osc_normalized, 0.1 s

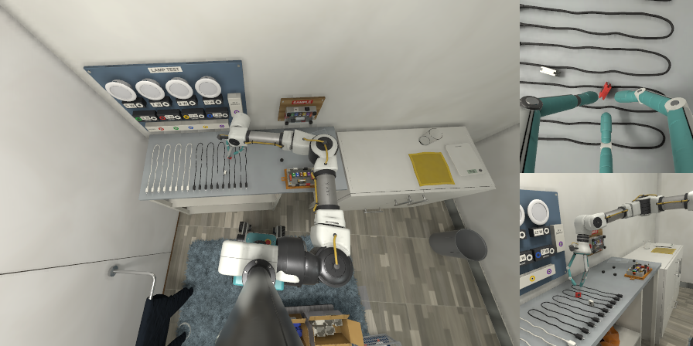R 565 224 66, -5 27 -96, 95 -27 -13, 26, tips 0 -19 199, 17 10 200, -17 9 200. Base. Camera 107 10 1044, 34 3 -94, 10 -99 0

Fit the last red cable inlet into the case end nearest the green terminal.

[-0.001, 0.011, -0.032, -0.011, -0.010, 0.002, 0.70, 0.000, 0.000, 0.000, 0.000, 0.000, 0.000, 0.000, 0.000, 0.000, 0.000, 0.000, 0.000]
